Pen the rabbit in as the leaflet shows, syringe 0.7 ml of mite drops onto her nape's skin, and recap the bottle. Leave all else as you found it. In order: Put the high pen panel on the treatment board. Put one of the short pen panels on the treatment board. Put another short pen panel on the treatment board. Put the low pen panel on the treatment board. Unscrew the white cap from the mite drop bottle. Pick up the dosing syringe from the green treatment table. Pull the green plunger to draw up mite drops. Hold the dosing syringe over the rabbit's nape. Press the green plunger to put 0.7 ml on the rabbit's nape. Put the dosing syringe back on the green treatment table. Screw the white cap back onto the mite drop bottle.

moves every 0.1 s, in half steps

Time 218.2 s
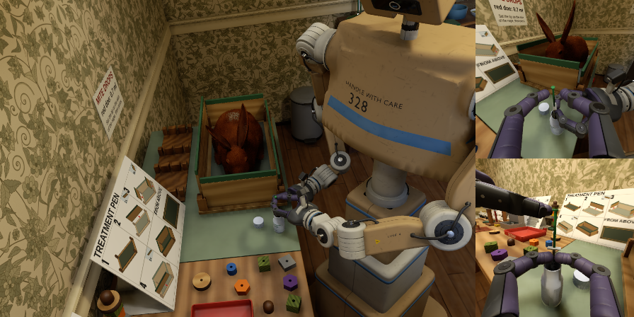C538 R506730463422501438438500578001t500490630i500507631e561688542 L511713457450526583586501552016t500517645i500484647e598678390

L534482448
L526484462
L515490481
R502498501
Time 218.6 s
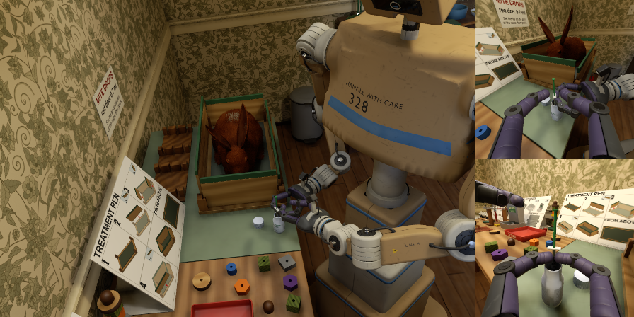C538 R506730462422501438438500578001t500490630i500507631e561688542 L516711449450526583586501552016t500517645i500484647e604679385

hold
hold
hold
R502470501e489496517 L505482496t500496501i500505500
R502444501t500504498i500490493e481492535 L508464490
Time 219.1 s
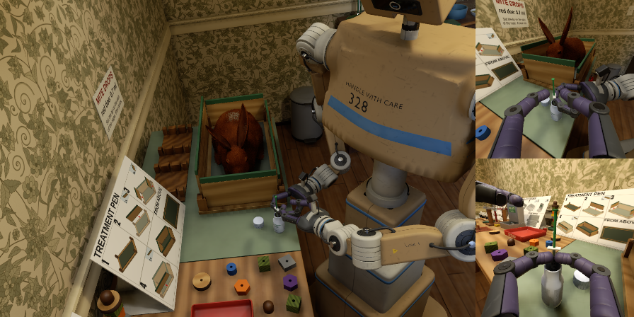C538 R506729462422500438438500578001t500490630i500507631e561687543 L516710449450526583586500551015t500516646i500485647e604679384

R502428501i500491493e480488544 L510450487t500496500i500505500
R502422501e481488542 L510442487t500494500i500505500
R501420498500498500500t500503499i500492494e476486539 L510438485i500505500
R498420492498490499500 L509438484t500495500i500505500
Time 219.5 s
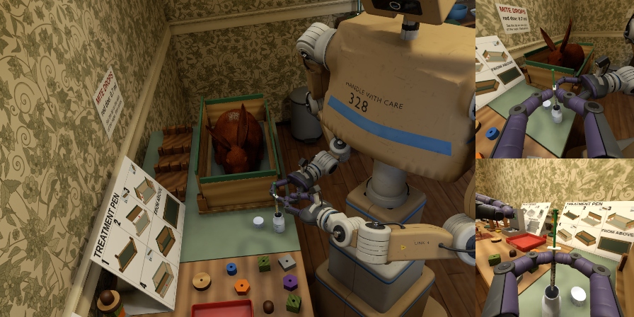C538 R506714462422502438438500578001t500490630i500507631e556685552 L518699446450526583586501552002t500509646i500491647e607678380

R486416476497474496500 L503436479502498497500t500499499i500502499
R475414459498458492500 L490434472501496494500t500495498i500506497
R471404450500444488500 L480432466500494488500t500493497i500510495
R475392447500438488500i500493495 L471432461501492487500i500510496
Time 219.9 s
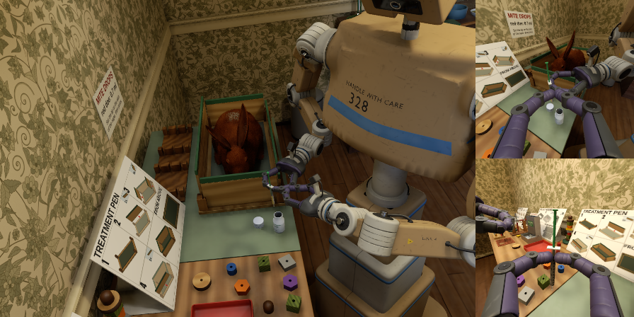C538 R502697454441505420420505560001t500489631i500507630e537678563 L516686440449528581584497554000t500506645i500494646e605674376

R481384448498434492500 L469430457501490487500t500497499i500505499
R485384453498434495500t500504497i500496499 L470430458499490486500
R479390459501432498500t500504498 L471428457499490486500t500498499i500504498
R473404467503434499500t500504498 L470432458501490487500i500504498
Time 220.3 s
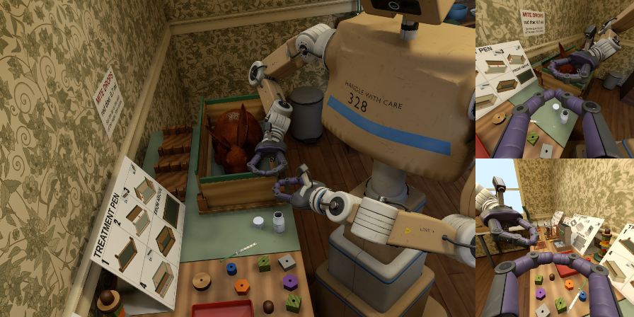C538 R499674444481507402402509519000t500491630i500504628e506658567 L509673432447534577579488560000t500507646i500494647e597665371

R477440480503454499500i500497499 L482454471500492491500
Rt500504498i500496499
hold
R503494499
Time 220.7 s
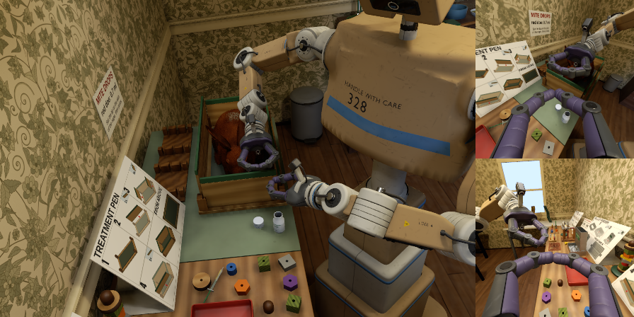C538 R497667442501508400400510500000t500492630i500504629e498648566 L507668428445536575576485563000t500507646i500494646e594661369

Rt500502499i500498500
Ri500499500
hold
Rt500502498
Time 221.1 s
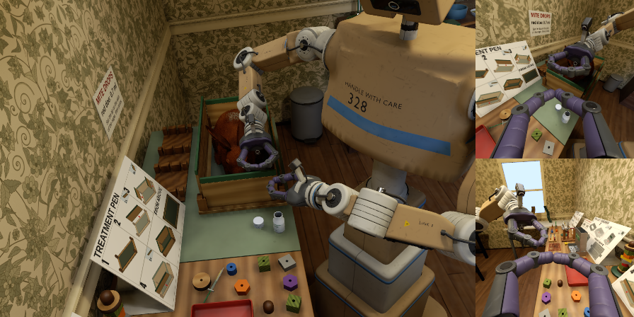C538 R497667441501508400400509499000t500491631i500504630e498648566 L506668428445536575576485563000t500507646i500494646e594661369

hold
hold
Lt500498499
Ri500499499
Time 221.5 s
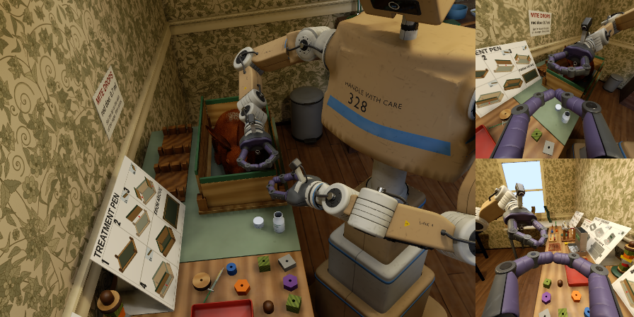C538 R497667441501508400400509499000t500491630i500504630e498648566 L507668428445536575576485563000t500507646i500494646e594661369

hold
Rt500501498 Li500503499 B499501502
Rt500501499 B496506512
B489513529
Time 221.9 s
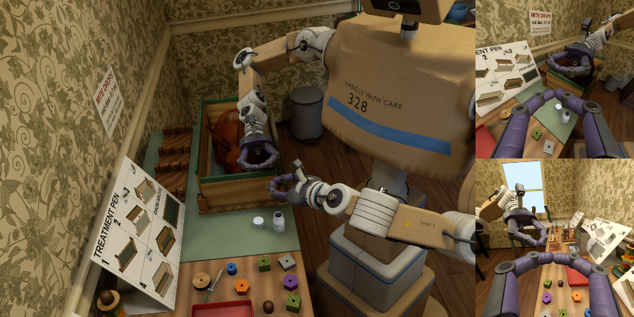C538 R497667440503508400400510498000t500491630i500505629e498648565 L507668427444537575576485564000t500507646i500494646e596661369

Li500503498 B482521547
Rt500502499 B477527558
B477528561
B478526557
